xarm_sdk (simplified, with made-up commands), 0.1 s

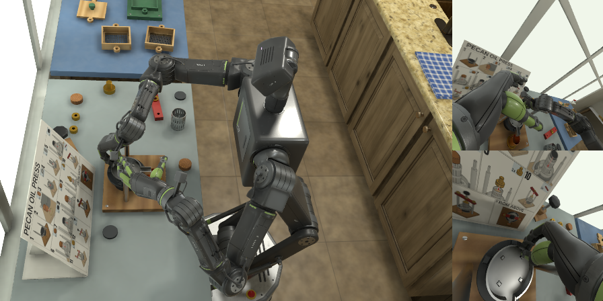R 518 -32 98, -17 1 -98, 89 -43 -16, 2, tips 16 38 124, 23 56 125, 7 54 125, -10 43 56, -22 42 51. L 421 171 370, 3 -98 -21, -100 -3 2, 96, tips 15 12 123, 21 -106 124, 4 -106 125, -13 -107 122, -28 -104 102. Base. Camera 441 1003 1447, -18 -62 -77, -98 11 15
right.set_servo_cartesian([518.1, -32.3, 97.9, -170.6, 3.6, 64.7])
right.set_gripper_position(17)
right.move_thumb(15.6, 38.1, 124.3)
right.move_index(22.9, 55.6, 124.7)
right.move_middle(7.2, 54.4, 125.1)
right.move_ring(-10.0, 43.1, 55.9)
right.move_little(-21.8, 41.6, 51.0)
left.set_servo_cartesian([421.2, 171.1, 370.1, 175.4, -77.9, -83.8])
left.set_gripper_position(850)
left.move_thumb(15.1, 12.0, 123.1)
left.move_index(21.1, -105.7, 124.2)
left.move_middle(4.0, -106.2, 125.3)
left.move_ring(-12.6, -106.9, 121.5)
left.move_little(-28.2, -104.4, 102.2)
base.move(0.0, 0.0, 0.0)

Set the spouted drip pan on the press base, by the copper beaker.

right.set_servo_cartesian([519.1, -32.1, 110.6, -170.6, 3.5, 64.6])
right.set_gripper_position(118)
right.move_thumb(15.7, 33.0, 124.5)
right.move_index(22.9, 61.1, 125.4)
right.move_middle(7.0, 61.1, 125.4)
right.move_ring(-10.0, 40.5, 60.6)
right.move_little(-21.8, 40.5, 54.6)
left.set_servo_cartesian([421.1, 171.0, 370.2, 175.4, -77.9, -83.7])
left.move_middle(3.9, -106.2, 125.3)
base.move(-0.1, -0.1, 0.0)
